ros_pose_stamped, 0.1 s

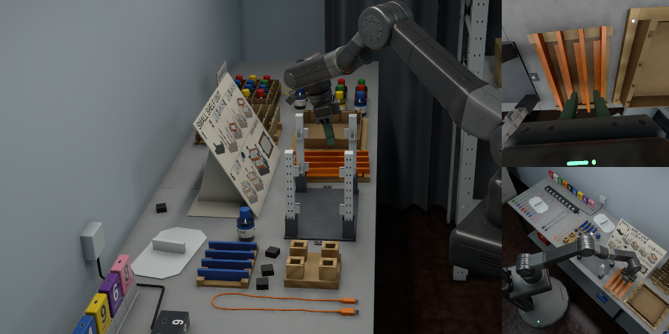R 694 -243 91, -18 -10 -98, 51 -86 -1, 29. Base. Camera -358 1453 936, 57 -71 -42, -80 -60 -5
pose: {position: {x: 0.6939, y: -0.2431, z: 0.0912}, orientation: {x: 0.959, y: 0.265, z: -0.103, w: 0.025}}
gripper: {position: 0.0285}
base: {forward: 0.0000, left: 0.0000, turn_left: 0.000}

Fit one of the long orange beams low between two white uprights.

pose: {position: {x: 0.6941, y: -0.2425, z: 0.0793}, orientation: {x: 0.959, y: 0.265, z: -0.100, w: 0.028}}
